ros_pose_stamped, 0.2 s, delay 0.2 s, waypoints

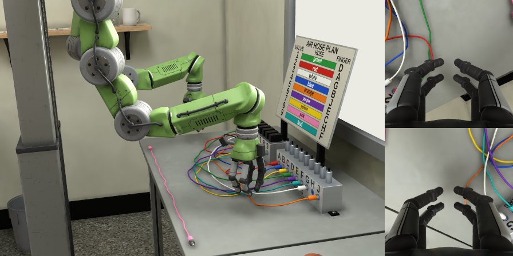R 442 -307 877, 0 0 -100, 79 62 0, 19, tips 18 -18 147, 18 17 147, -18 18 146, -18 -18 146. L 447 333 878, 1 0 -100, -77 64 0, 19, tips 18 17 147, 18 -18 147, -18 -18 147, -18 18 147. Base. Camera 27 -1530 1429, 20 94 -28, 97 -22 -4
right_pose: {position: {x: 0.4423, y: -0.3072, z: 0.8767}, orientation: {x: 0.438, y: 0.899, z: 0.002, w: 0.001}}
right_gripper: {position: 0.0193}
right_thumb: {thumb_x: 0.0181, thumb_y: -0.0179, thumb_z: 0.1466}
right_index: {index_x: 0.0184, index_y: 0.0174, index_z: 0.1468}
right_middle: {middle_x: -0.0184, middle_y: 0.0181, middle_z: 0.1462}
right_ring: {ring_x: -0.0184, ring_y: -0.0179, ring_z: 0.1463}
left_pose: {position: {x: 0.4468, y: 0.3330, z: 0.8780}, orientation: {x: -0.427, y: 0.904, z: -0.001, w: 0.003}}
left_gripper: {position: 0.0191}
left_thumb: {thumb_x: 0.0184, thumb_y: 0.0174, thumb_z: 0.1468}
left_index: {index_x: 0.0184, index_y: -0.0177, index_z: 0.1469}
left_middle: {middle_x: -0.0184, middle_y: -0.0182, middle_z: 0.1471}
left_ring: {ring_x: -0.0184, ring_y: 0.0176, ring_z: 0.1468}
base: {forward: 0.0000, left: 0.0000, turn_left: 0.000}

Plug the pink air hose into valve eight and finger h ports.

right_pose: {position: {x: 0.3756, y: -0.3697, z: 0.8684}, orientation: {x: 0.593, y: 0.805, z: -0.001, w: 0.001}}
right_thumb: {thumb_x: 0.0181, thumb_y: -0.0182, thumb_z: 0.1468}
right_index: {index_x: 0.0184, index_y: 0.0179, index_z: 0.1468}
right_middle: {middle_x: -0.0184, middle_y: 0.0187, middle_z: 0.1466}
right_ring: {ring_x: -0.0184, ring_y: -0.0183, ring_z: 0.1467}
left_pose: {position: {x: 0.3804, y: 0.3291, z: 0.8687}, orientation: {x: -0.581, y: 0.814, z: 0.000, w: -0.001}}
left_gripper: {position: 0.0197}
left_thumb: {thumb_x: 0.0184, thumb_y: 0.0177, thumb_z: 0.1472}
left_index: {index_x: 0.0184, index_y: -0.0186, index_z: 0.1468}
left_middle: {middle_x: -0.0184, middle_y: -0.0183, middle_z: 0.1463}
left_ring: {ring_x: -0.0184, ring_y: 0.0182, ring_z: 0.1465}
base: {forward: 0.0002, left: 0.0000, turn_left: 0.000}
